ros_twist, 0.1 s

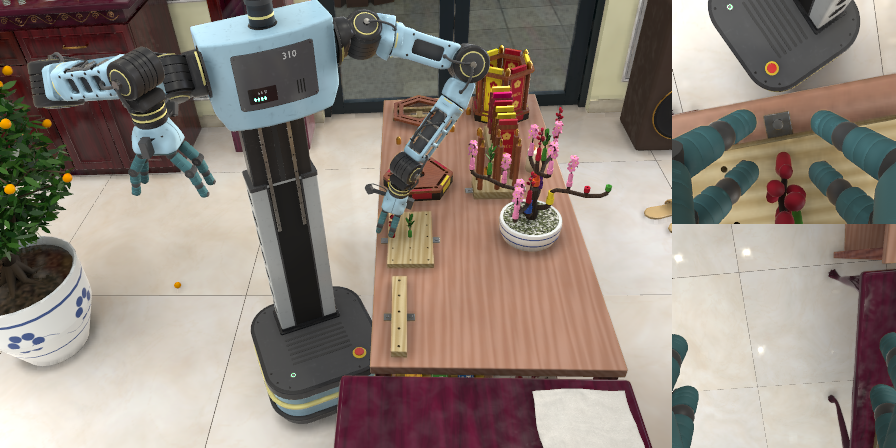R 455 -287 569, 0 0 -100, 47 88 0, 112, tips 19 -66 131, 19 66 131, -19 66 131, -19 -66 131. L 172 236 57, -16 -22 -96, -82 58 1, 32, tips 18 24 131, 19 -24 131, -19 -24 131, -19 24 131. Base. Camera 1421 -239 1197, -74 19 -64, 33 94 -9

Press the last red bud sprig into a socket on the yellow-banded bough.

right_twist: {linear: {x: 0.000, y: 0.000, z: 0.000}, angular: {x: 0.00, y: 0.00, z: 0.00}}
right_gripper: {position: 0.112}
right_thumb: {thumb_x: 0.000, thumb_y: 0.000, thumb_z: 0.000}
right_index: {index_x: 0.000, index_y: 0.000, index_z: 0.000}
right_middle: {middle_x: 0.000, middle_y: 0.000, middle_z: 0.000}
right_ring: {ring_x: 0.000, ring_y: 0.000, ring_z: 0.000}
left_twist: {linear: {x: 0.001, y: 0.002, z: -0.024}, angular: {x: 0.00, y: 0.00, z: 0.00}}
left_gripper: {position: 0.023}
left_thumb: {thumb_x: 0.000, thumb_y: -0.014, thumb_z: 0.000}
left_index: {index_x: 0.000, index_y: 0.014, index_z: 0.000}
left_middle: {middle_x: 0.000, middle_y: 0.014, middle_z: 0.000}
left_ring: {ring_x: 0.000, ring_y: -0.014, ring_z: 0.000}
cmd_vel: {linear: {x: 0.000, y: 0.000}, angular: {z: 0.00}}
